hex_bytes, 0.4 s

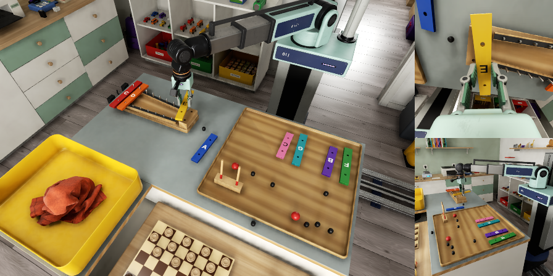R -94 710 800, 1 100 0, -97 1 22, 29. Camera 812, 0 76 65, 100 0 0

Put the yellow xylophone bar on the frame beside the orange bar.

75DCAD7F481780596DFFC
